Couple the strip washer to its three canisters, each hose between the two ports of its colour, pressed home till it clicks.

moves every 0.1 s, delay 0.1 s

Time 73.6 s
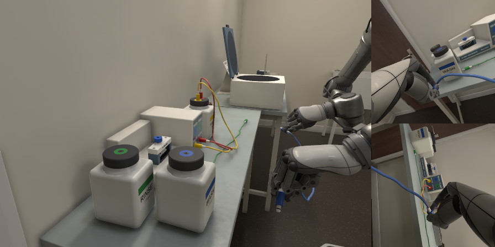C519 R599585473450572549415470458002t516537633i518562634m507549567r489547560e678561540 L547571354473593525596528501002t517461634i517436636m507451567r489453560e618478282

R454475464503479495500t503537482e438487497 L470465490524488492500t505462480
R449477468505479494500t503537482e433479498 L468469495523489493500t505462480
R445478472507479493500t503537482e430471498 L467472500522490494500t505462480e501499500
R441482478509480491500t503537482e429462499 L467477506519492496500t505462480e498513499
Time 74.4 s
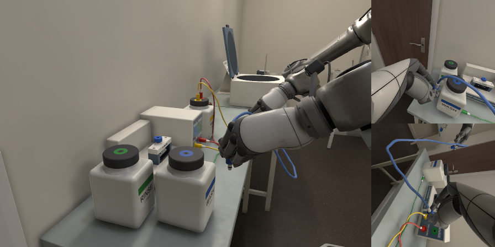C519 R554573455445574539444503417002t516537633i518562634m507549567r489547560e624533537 L521553358476573564595503532002t517461634i517436636m507451567r489453560e616481283

R436493502515484489500t503537482 L470496527508497501500t506462480e480539511
R448493502512487491500t503537482 L476496522506497501500t506462480e483533511
R464494501508491494500t503537482 L484498516504498501500t506462480
R482496500504495497500t503537482 L493498508502498501500t506462480
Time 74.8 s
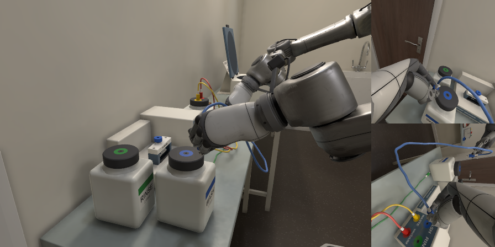C519 R530571455448573543463527411002t516537633i518562634m507549567r489547560e607513530 L509551368473565571593500536002t517462634i517436636m507451567r489453560e609494287

R494497501502498499500t503537482 L499498504t506462480
Rt502534485i506467482 Lt506462480
Rt501526489i504474487m500501499r500500499 Lt506462481
Rt500518494i503481492 Lt506462481
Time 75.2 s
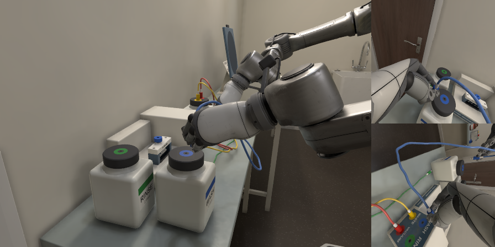C519 R527571455448573544467530411003t516537633i518562634m507549567r489547560e606511529 L507551369472564571593500537002t517461634i517436636m507451567r489453560e609495287

Rt499516495i502484494 Lt506462480
Rt499516495m500500501 Lt506462480
Rt500517495 Lt506462480
R502499502t500517494m500499501r500500501 L503498501t506462481
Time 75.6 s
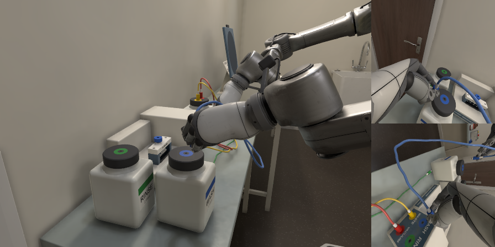C519 R526571455448573544467530411004t516535634i518562634m507549567r489547559e606511529 L507551369472564571593500537002t517461634i517436636m507451567r489453560e609495287

Rt500518494 L503498502t506462481
R502499502t500517494 Lt506462480
Rt500517494 Lt506462480
Rt500517494 Lt506462480
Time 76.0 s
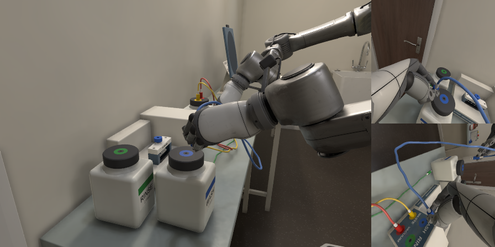C519 R527571456448573544467530411004t516535634i518562634m507549567r489547560e606511529 L507551370472564571593500537002t517461634i517436636m507451567r489453560e609495287

Rt500517494 Lt506462481
Rt500517494 Lt506462481
R499505504499500499500t500517494 L500501508t506462480
R495517510498501497500t500517494 L495506520501501499500t506462480
R492525514498502496500t500517494 L493509528t506462480
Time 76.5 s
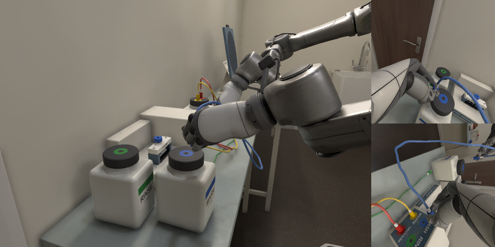C519 R526574457449575543467529410004t516535634i518562634m507549567r489547560e607512529 L507552373472564572593499537002t517461634i517436636m507451567r489453560e606497289

R491523513498502496500t500517494 L493510526t506462481
R493516509t500517495 L496508519t506462481
R495508506499501499500t500521492i503480491 L499506511t506462481
R496504504t500517494i503484493 L500505506t506462480
